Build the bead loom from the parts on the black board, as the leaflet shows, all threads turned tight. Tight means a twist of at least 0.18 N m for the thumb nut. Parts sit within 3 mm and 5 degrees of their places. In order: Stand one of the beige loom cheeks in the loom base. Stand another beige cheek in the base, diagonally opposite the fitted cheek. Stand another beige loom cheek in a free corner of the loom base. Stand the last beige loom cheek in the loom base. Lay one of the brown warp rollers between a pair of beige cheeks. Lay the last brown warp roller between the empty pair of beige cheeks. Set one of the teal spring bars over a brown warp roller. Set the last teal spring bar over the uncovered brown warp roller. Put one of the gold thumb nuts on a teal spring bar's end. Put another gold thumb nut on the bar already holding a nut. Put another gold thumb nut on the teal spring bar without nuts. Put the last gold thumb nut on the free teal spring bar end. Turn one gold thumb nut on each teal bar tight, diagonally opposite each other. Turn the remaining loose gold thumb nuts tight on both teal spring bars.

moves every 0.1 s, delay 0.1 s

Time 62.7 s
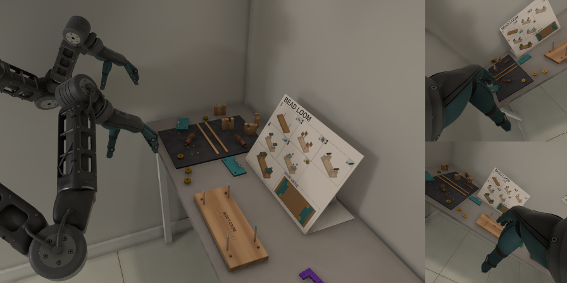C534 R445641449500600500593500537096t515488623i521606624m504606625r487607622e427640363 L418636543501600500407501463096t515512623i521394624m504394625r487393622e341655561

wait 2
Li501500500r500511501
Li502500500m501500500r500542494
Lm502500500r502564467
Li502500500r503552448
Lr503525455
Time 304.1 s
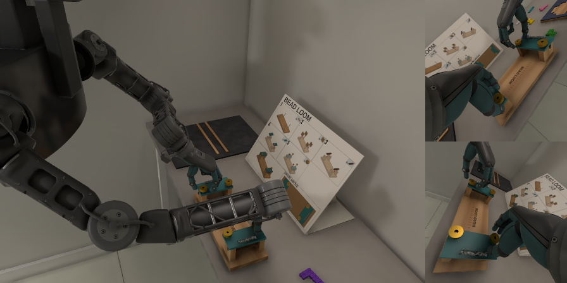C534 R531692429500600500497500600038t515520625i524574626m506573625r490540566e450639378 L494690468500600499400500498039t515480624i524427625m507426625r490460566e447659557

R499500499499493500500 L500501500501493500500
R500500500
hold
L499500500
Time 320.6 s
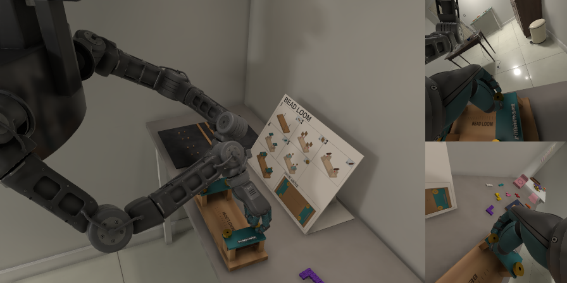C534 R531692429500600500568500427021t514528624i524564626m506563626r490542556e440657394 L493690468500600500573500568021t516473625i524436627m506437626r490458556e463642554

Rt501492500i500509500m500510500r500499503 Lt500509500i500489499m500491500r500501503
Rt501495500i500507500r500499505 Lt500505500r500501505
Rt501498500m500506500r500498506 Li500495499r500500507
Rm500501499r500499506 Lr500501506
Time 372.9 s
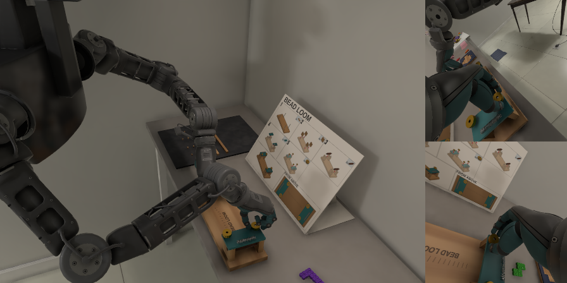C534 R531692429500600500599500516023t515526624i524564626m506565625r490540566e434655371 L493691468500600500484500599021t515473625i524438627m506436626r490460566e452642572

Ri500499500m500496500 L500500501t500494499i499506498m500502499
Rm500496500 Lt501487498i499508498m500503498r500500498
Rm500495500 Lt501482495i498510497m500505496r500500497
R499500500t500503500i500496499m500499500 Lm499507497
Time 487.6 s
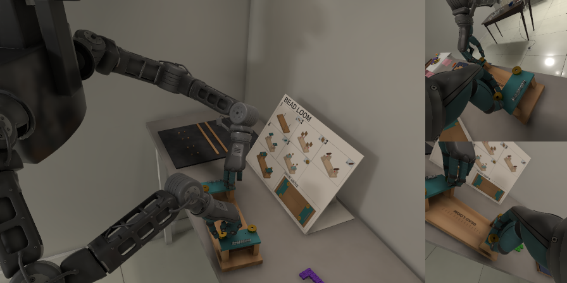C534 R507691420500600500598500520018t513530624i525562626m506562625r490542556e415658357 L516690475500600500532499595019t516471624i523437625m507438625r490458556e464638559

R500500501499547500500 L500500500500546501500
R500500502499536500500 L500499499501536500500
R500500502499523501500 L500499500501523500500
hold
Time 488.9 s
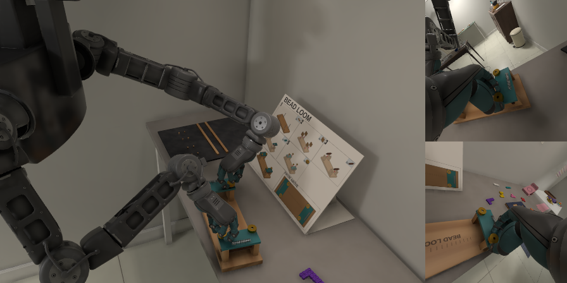C534 R507691421501600500586500448027t514525625i525568626m506567625r490543556e419667375 L516690474500600500588500548028t516476624i524432625m507433626r490458556e472634539

Ri499500499r500499505 Lm500499500
Rm500499500r500499505 Lr500500504
Rr500499504
R500500500500496500500r500499503 L500500500500496500500i500499501r500500502e500498505
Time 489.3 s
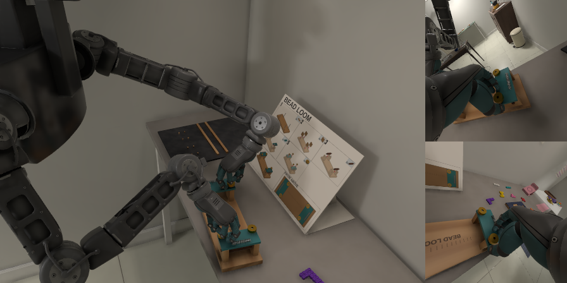C534 R507691421500600500586500448036t515522625i524572625m506572625r490542564e419667375 L516690474500600500588500548036t515479624i524429625m506428626r490460565e472634539

R501500500500490500500r500499502 L500500500500490500500
R501500500500476500500 L500500500500476500500
R500501500500460501500 L499501500500460500500
R499501500499450500500 L499501500500450499500
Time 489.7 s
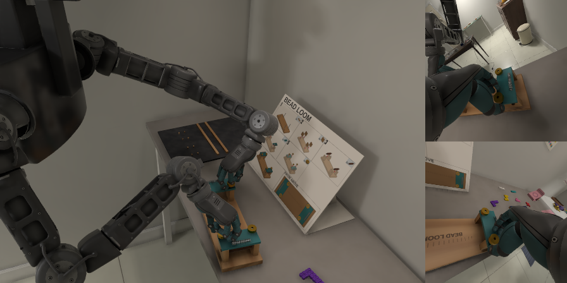C534 R507691421500600500593500463035t515522625i524572625m506572625r490540566e418666371 L516690474500600500578500562036t515479624i524428626m506428626r490460566e471635544

R500500500500447500500 L500501500500447499500e477507546
R500499500500447500500 L501500501500448499500
R501499500501448500500 L501500501500449499500
R500500500501449500500 L499500499499449499500e474514525
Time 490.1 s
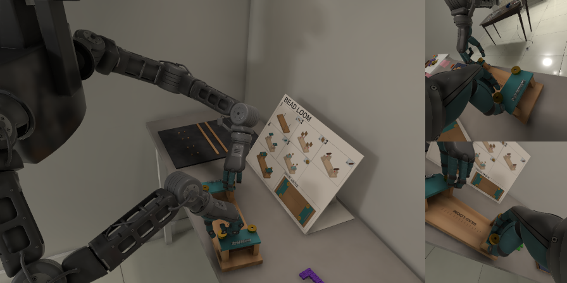C534 R507691421500600499594501535035t515522625i524572625m506572625r490540566e416657356 L516690475500600501517499599036t515479624i524428626m506428626r490460566e462638562

R501500500501450500500 L498500498499449500500e469532509
R501500499500449500500 L499500498499449500500e466544495
R501499499500448501500 L501500500500448499500e472539487
R501499500500447501500 L501500501501446499500
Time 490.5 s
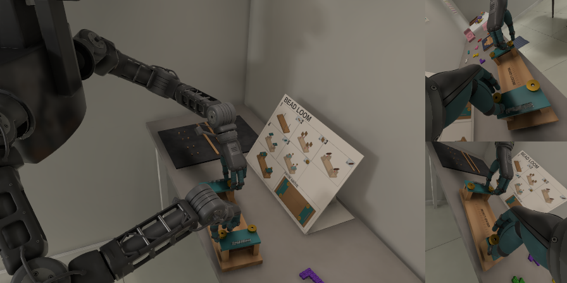C534 R507692421500600499538501592035t515522625i524572625m506572625r490540566e426648353 L516690474500600500439500580036t515479624i524428626m506428626r490460566e447653565

R502499502501446500500 L501500501501446499500
R501500501500446500500 L501500500500446499500
R501500500500447500500 L501500500501446499500
R501500500500452500500 L500500500501451500500
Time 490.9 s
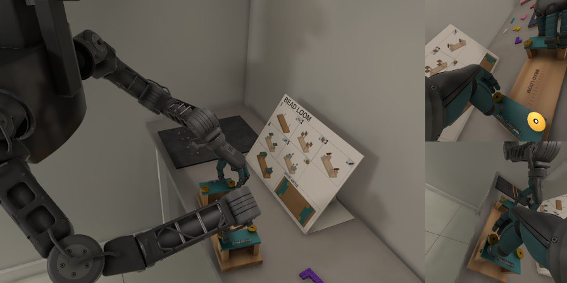C534 R507691421500600500463500593035t515522625i524572625m506572625r490540566e442642366 L516690475500600499401500515036t515479624i524428626m506428626r490460566e444663553

R501499500500461500500 L499500499501461500500
R500500500499474500500 L499501500501473500500
R500501500499486500500 L499501500501485500500
R500501500499494500500 L500500499501494501500
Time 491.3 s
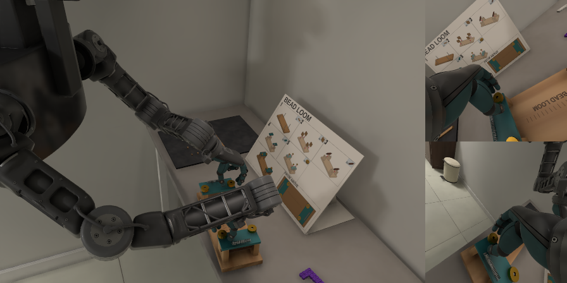C534 R508691421500600500425500566035t515522625i524572625m506572625r490540566e448638374 L516690475501600499405500468036t515479624i524428626m506428626r490460566e444666542

L500500500
hold
hold
hold
R500499500t500506500i500496500m500495500 Lt500495500i500507500m500506500
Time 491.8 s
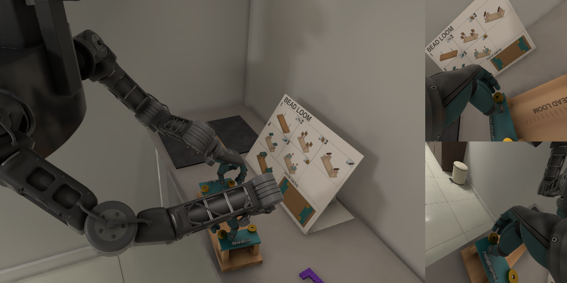C534 R508691421500600500422500562035t515522625i524572625m506572625r490540566e449637375 L516690475500600500407500463036t515479624i524428626m506428626r490460566e444666540

hold
Ri500496500m500495500 Lt500495500i500507500m500506500
Rt500505500i500496500m500495500 L500499500t500496500i500507500m500506500
Rt500505500i500496500m500495500 Lt499496500i500507500m500506500
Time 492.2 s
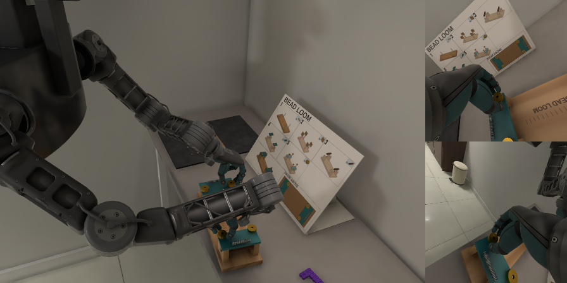C534 R508691421500600500422500562025t515527625i524568625m506567625r490540566e449637375 L516690475500600500407500463024t516474624i524435626m506434626r490460566e444666540

Ri500496500m500495500 Lt499496500i500503499m500506499
Rt500499500i499500500m500495500 L500500500t500498500i499504499m500502499
R499500500501501500500t500503499i499498500m500499499 L500500500500502500500t501492498i499506498m500504498r500500498
R500500500501510500500t500510497i499496499m500497498r500500499 L500500500500510500500t501486496i499509497m500506497r500500497e501496513
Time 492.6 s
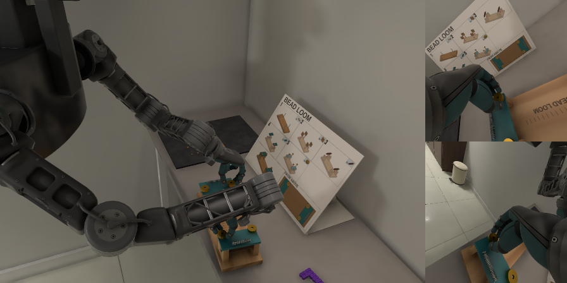C534 R508691421500600500422500562021t515528625i523566626m506562626r490540566e449638375 L516690475500600500407500464020t515473625i524438626m506437626r490460566e445666540

R500500500500522500500t501513497i500495499m500496498r500500497 L499501500500521500500t501485495i499509497m500507497
R499501500500536500500t501512497 L500501500500536500500t501485496i498510497m499508497r500500497
R499501500500546500500r500500497 L500501500499547501500t501485496r500500497
R498501500501551500500i499495499r500500497 L499501500499551501500
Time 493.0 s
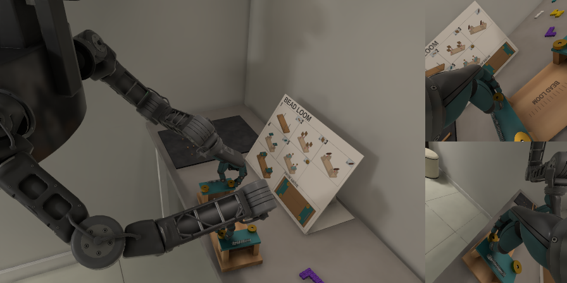C534 R508691421500600500450500587018t514530624i524565625m506562625r490540563e444641369 L516690475500600501400500500018t515472624i524439626m506438625r490459562e444664548

R498501501501552500500t504513496i499494498m500496498e461514466 L499501500499552501500r500500497
R497501501501553500500t504515496m500495498r500500497 L499501500499553501500
R498501502501552500500t505516495i499494498r500501497 L499501500499552501500
R497501502501551500500 L499501501499551500500r500499497
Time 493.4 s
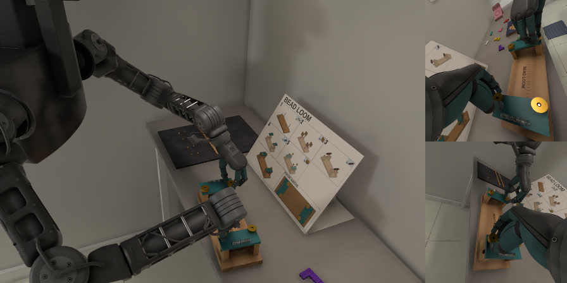C534 R508691420500600499523501597018t513530624i524564625m506561625r490541560e429647356 L516690474500600501427499569018t516472624i524439626m505438625r490459559e446655563

R497501503501550500500r500501497e471518496 L499501501499551501500
R498501503501551499500e474526507 L499501501500551501500
R498501503500552500500 L500501501500552501500m501505498r500499499
R498500503500553500500t506515496r500501499 L500501500500553501500
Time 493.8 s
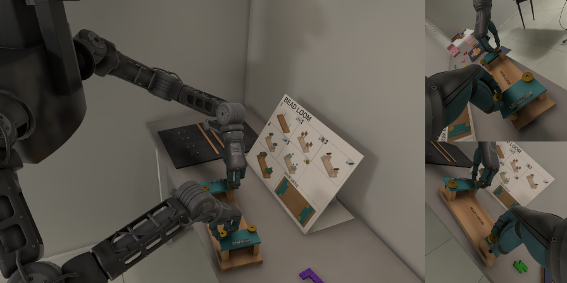C534 R507691420500600500587500549017t513531624i524565625m506562625r490542557e416656354 L516690474500600501501499600018t516472624i524439626m506439625r490458556e456647561

R499500504500553500500 L500500500500553501500
R499500504500553499500 L500500500500553501500
R500500503500552499500 L500500500500552501500
R500500503500543499500 L500500500500544500500
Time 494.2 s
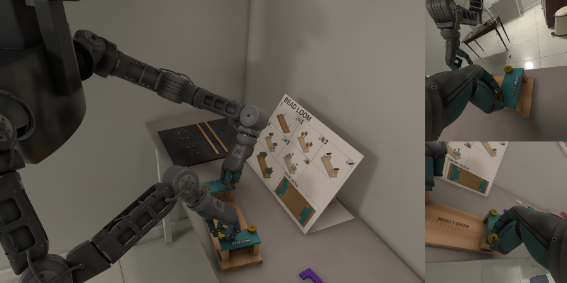C534 R507691420500600500597500477018t514531624i524565625m506562625r490543556e416665368 L516690474500600500568500573019t517472625i524439626m507439625r490458556e467641546

R501500503500532500500 L500500500501533500500t498484495r500499500
R501500503500518500500 L500500500501519500500
R501500503499507500500t507515496
hold
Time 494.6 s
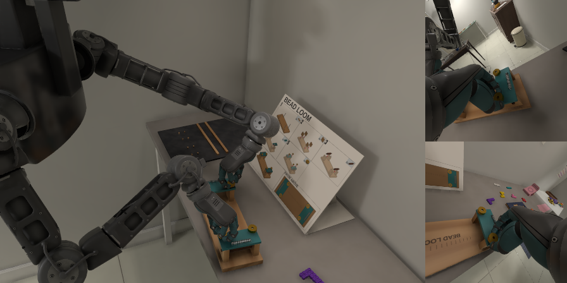C534 R506691420500600500586500448017t514531624i524565625m506562625r490543556e418668376 L516690474500600499587500549018t516472624i524439626m507438625r490457556e471638538

R501500502500500500500
hold
Rt504512496m500496498 Lt499488497i499508498m499505499
Rt501505499i499498499m500498499 Lt499495499i500503499m500502499
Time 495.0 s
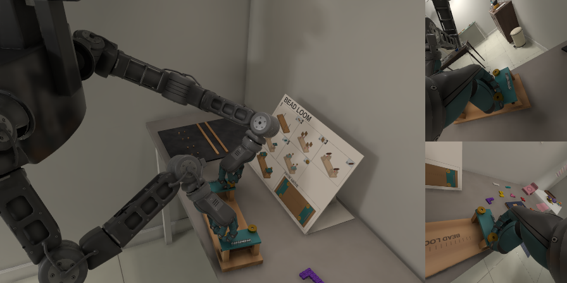C534 R506691420500600500585500448018t515531624i524565625m506562625r490543556e418668376 L516690474500600499587500549019t516472624i524439626m506438626r490457556e471638538

Rt500499500i500501500m500501500 Lt500501500i500499500m500499500
Rt500497500i500503500m500503500 Lt500503500i499497500m501497500
Rt501495500i500505500m500505500 Lt500505500i499495500m500495500
R501500502t501491500i500508500m500510500r500499504 L500500500t499509500i500488499m500490500r500502504
Rt500493500i500504500m500509500r500498506 Lt499505500i500491499m500492500r500503506
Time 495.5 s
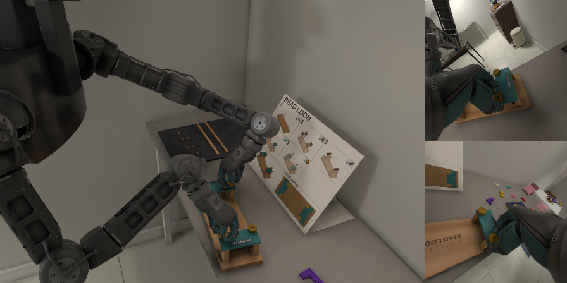C534 R507691421501600501586500448026t515527624i524569625m506566625r490543556e418668376 L516690474500600500587500549027t516476624i524434626m507434626r490457556e471638538

Rt500496500m500505500r500497507 Lt499501500i500495500m500496500r500503507
Rr500499505 Lr500501506
R500500500500494500500r500500504 L500500500500495500500i500501500
R500500500500486500500 L500500500500487500500
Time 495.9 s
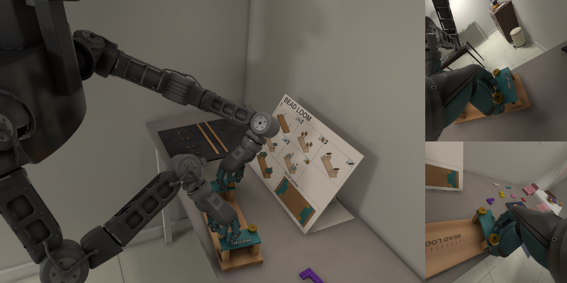C534 R507691421500600500586500449037t515521624i524572625m506573625r490540564e418668376 L516690474500600500587500549036t515479624i524427626m507428626r490460564e471638538

R500500500499471501500 L500501500500471500500r500500501
R500501500499457501500r500500501 L500501500500456500500e481513538
R500500500500449500500 L499501501500448500500
R499500500501447500500 L499500501500447499500
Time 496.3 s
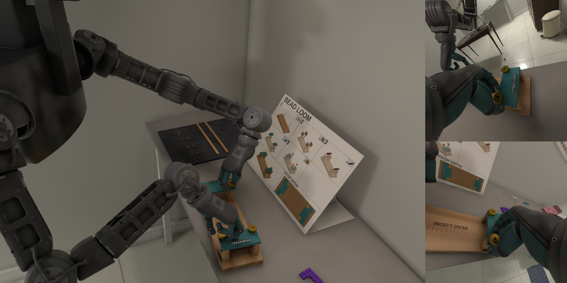C534 R507692421500600499600500503036t515521624i524572625m506573625r490540566e415663363 L516690474500600501547499588036t515479624i524428625m507428626r490460566e463643551

R500500500501446500500 L500501500500447499500
R501500500501446500500 L500500500500447499500
R502499500501448500500 L500500500499448500500e475512523
R501499500501449500500 L500499500499449499500e474519511
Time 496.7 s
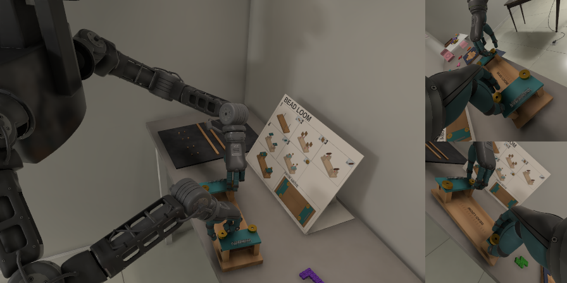C534 R507692421500600499570501571036t515521624i524572625m506573625r490540566e418653353 L516690475500600501474499596036t515479624i524428625m507428626r490460566e452648565

R501499500500449500500 L500500500500449499500
R501499500500449500500 L500500500500449499500
R502499501500448500500 L501500500500448500500
R501499501500447500500 L501499500500447500500
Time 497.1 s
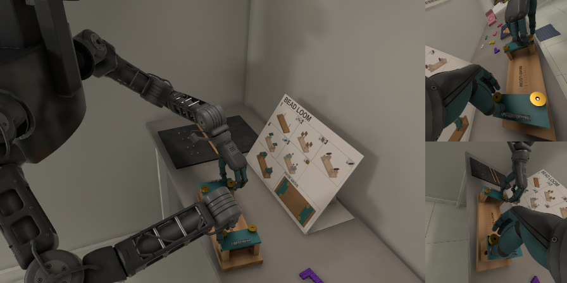C534 R507692421500600499504501600036t515521624i524572625m506573625r490540566e431647358 L516690475500600500416500554036t515479624i524428625m507428626r490460566e445657562

R501499500500447500500 L500499500501446499500
R501500500500447500500 L500500500501447499500
R501500501500454500500 L500500500501454499500
R501500501499465500500 L500501500501464500500
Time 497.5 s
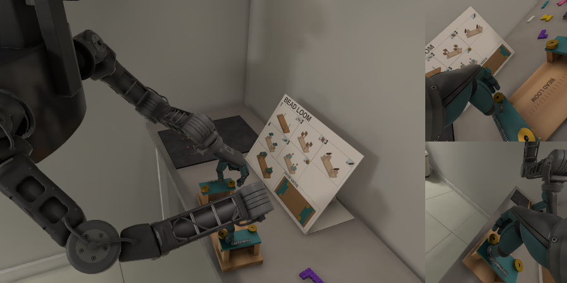C534 R508691421500600501442500581036t515521624i524572625m506573625r490540566e442642367 L516690475500600499400500492036t515479624i524428625m507428626r490460566e443664550

R500500500499478500500 L499501500501477501500
R500500499499489500500 L499501500501488501500
R500500499500496500500
hold
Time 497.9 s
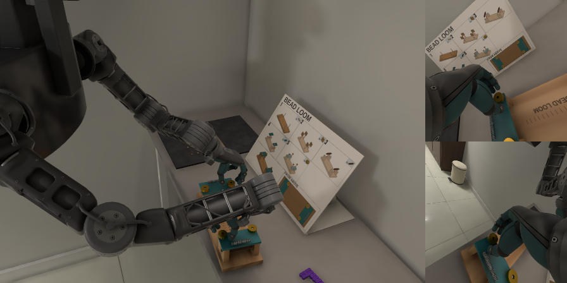C534 R508691421500600500422500562036t515521624i524572625m506573625r490540566e449638375 L516690475500600500407500463036t515479624i524428625m507428626r490460566e443667540

hold
Rt500505500i500496500m500496500 L500500500500500500500t500495500i500505500m499506500
R500501499 L500500499
Rt500505500i500496500m500496500 Lt500495500i500505500m500506500
Rt500504500i500496500m500496500 Lt500495500i500506500m500506500
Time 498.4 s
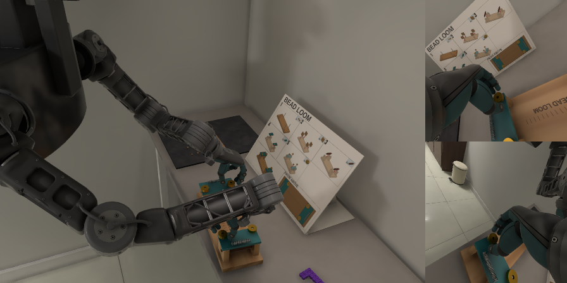C534 R508691421500600500422500562030t515524624i524570625m506570625r490540566e449638375 L516690475500600500407500463028t515475624i524431626m506432626r490460566e444667539

Rt500504500i500496500m500496500 Lt500496500i500505500m500506500
Rt500504500i500496500m500496500 Lt500496500i500506500m500501500
Rt500504500i500495500m500496500 Lt499500500m500500499
R500500500500501500500t500499500i499500500m500496500 L500500500500502500500t500494498i499503499m500504498
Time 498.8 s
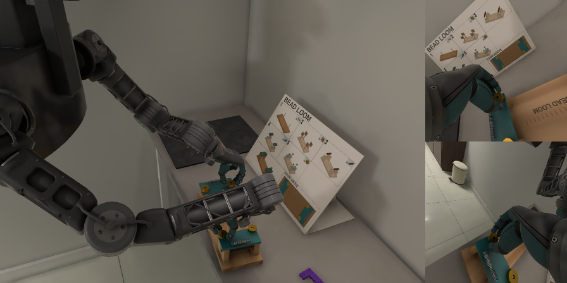C534 R508691421500600500422500562022t515528625i524566625m506565625r490540566e449638375 L516690475500600500407500463021t515472625i524437626m506436626r490460566e444667539

R500500500500510500500m500495500 L500500500500510500500t501489497i499504498m500508497r500500497
R500500500500522500500t500506498i499497499m500499499 L499501500500521500500i499504498
R499500500500536500500t501512497i499493498m500497498r500500497 L499501500500536500500t500489497r500500497
R499500499500546500500t501516496i499492498m500496497 L500501500500547501500i499505499r500500497
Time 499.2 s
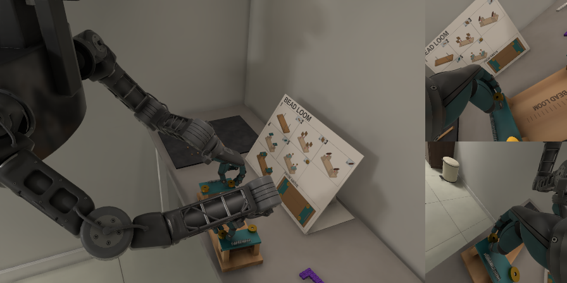C534 R508691421500600500432500573021t515528625i523566625m506562625r490540566e447640372 L516690475500600500403500477019t516471624i524437625m506437625r490460563e443666543

R499500499500551500500t503513497m500496498r500500497e464516465 L499501500500551501500t499489497e504479544
R499500500501552500500t504514496m500495498r500500497 L499501500499552501500t499487497i499506499m500507498r500500497
R498500500501552499500t505514496i499493498 L499501500499553501500t499486496i499506498r500499497
R498501501501553499500r500500497 L499501500499552501500t500485496m500508497
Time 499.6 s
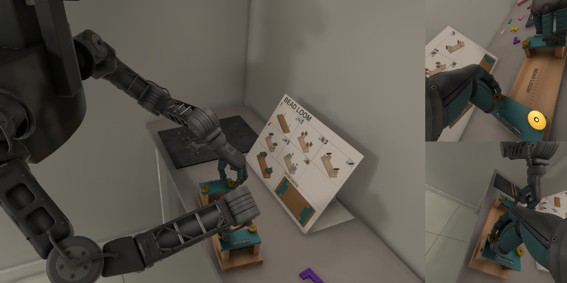C534 R508691421500600499504501600018t513530624i523564625m506562624r490540562e429648356 L516690475500600501416500554019t516471624i524438626m506437625r490460560e445656563

R498501501501552500500r500501497 L500501500499551501500r500499498
R498500501501550500500 L500501500499551501500r500499498
R498500502500550500500t505515496r500501497 L500501500499550501500
R498500502500550500500 L500501500500550501500
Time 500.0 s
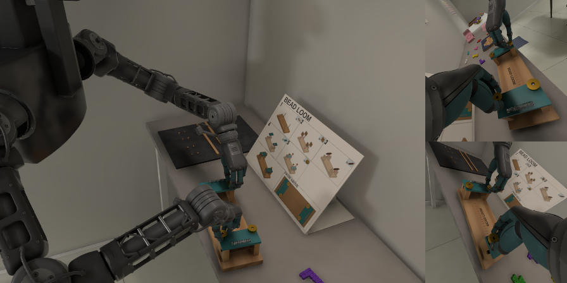C534 R508691420500600500563501577018t513530624i523564625m506562624r490541559e420651351 L516690475500600501465500594018t516471624i524438625m507438625r490459557e451650565

R498500502501551499500 L500501500500551501500t499485496m499507498r500499499
R499500502500552499500t506514496i499492498r500501499 L500501499500553501500
R499500502500553499500 L500500499500553501500
R500500502500552500500 L500500499500552501500
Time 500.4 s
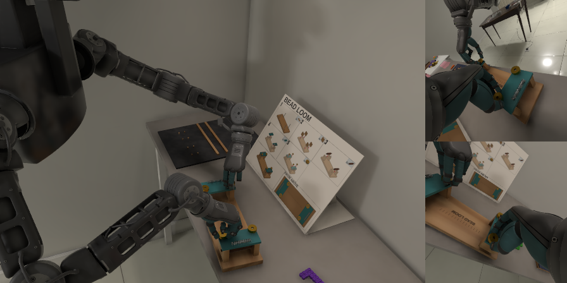C534 R507692420500600500600500506018t514530624i524564625m506562624r490542556e416661361 L516690475500600500544500590018t517471624i524438625m506438625r490457556e464644550

R500500502500544500500 L500500499500545501500
R500500502499534500500 L500500499501534500500
R500500502499520500500 L500500499501520500500
hold
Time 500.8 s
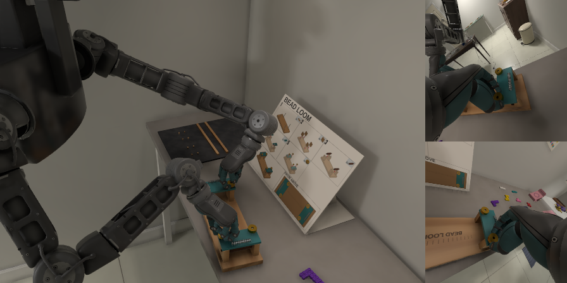C534 R507692420500600500587500451018t514530624i524564625m506562624r490543556e419667374 L516690475500600500586500551018t517471624i524438625m506438626r490457556e470639538

Lt497485495
hold
Rt505513497i499493498m500497499 Lt497487497i499505499m500506498
Rt502505499i500497499m500499500 Lt499495499i500502499m500502499
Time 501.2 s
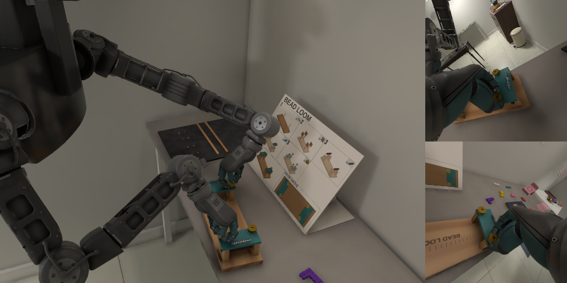C534 R507692420500600500586500448018t514530624i524564625m506562624r490543556e419667374 L516690475500600500587500549018t516471624i524438625m506438626r490457556e470639538

R501500501500500500500t500499500i500501500m500501500 Lt501501500i500499500m500499500
Rt500497500i500503500m500503500 Lt500503500i500497500m500497500
Rt500496500i500505500m500505500 Lt500505500i500495500m500496500
R501500501t501493500i500507500m500509500r500499504 L500500499t499508500i500491500m500490500r500501504
Ri500505500r500499505 Lt499505500i500493500m500492500r500502506
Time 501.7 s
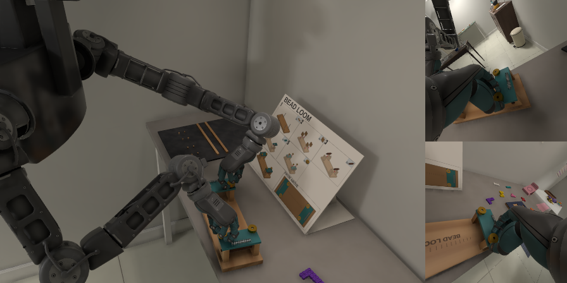C534 R507692420500600500585500448026t514526624i524568625m506566625r490543556e419667375 L516690474500600500587500549026t517475625i524434625m506434626r490457556e470639537

Rt501496500m500504501r500499505 Lt499502500m500495500r500502508
Rm500501501r500499505
Rr500499505 Lt499499500r500501504
Lr500500502
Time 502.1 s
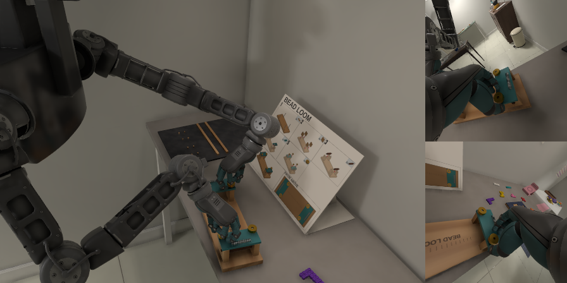C534 R507692420500600500586500448035t515521624i524572625m506572625r490541562e419667375 L516690474500600500587500549036t516479625i524428625m506428626r490460564e470639537

R500500500500495500500 L500500500500495500500
R500500500500487500500 L500500500500488500500r500500501
R500500500500473500500 L500501501500473500500
R500500501500458500500 L499501500500458499500
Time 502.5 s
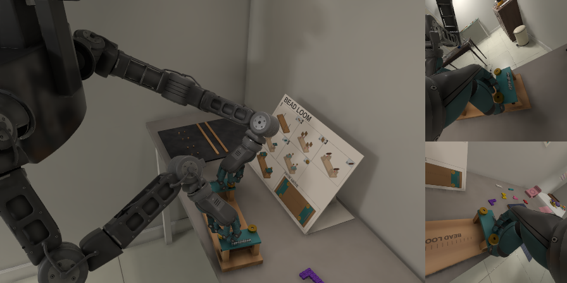C534 R507692421500600500591500460036t515521624i524572625m506572626r490541566e418665370 L516690474500600500581500559036t515478625i524428625m506428626r490460566e468641542

R499501500500449500500 L499501501500449499500
R499500500500447500500 L499500501500447500500
R500499500500447500500 L500500500500448500500e473510539
R501499500500448500500 L501500500500449499500
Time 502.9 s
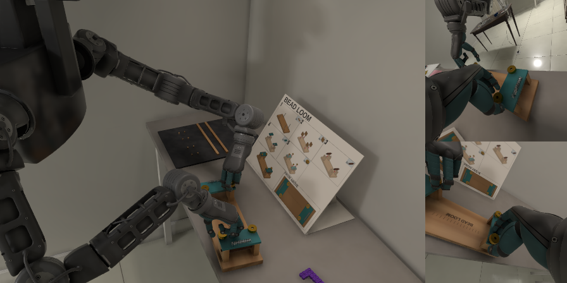C534 R507692421500600499598500520036t515521624i524572625m506572626r490541566e415659358 L516691475500600501531499595036t515478625i524428625m506428626r490460566e460646555

R501500500501449500500 L500500500500449499500
R501500500501449500500 L499500500499449499500e473519512
R501499500501449500500 L499500500499449499500
R501499500500448501500 L500501500500448500500e479526490
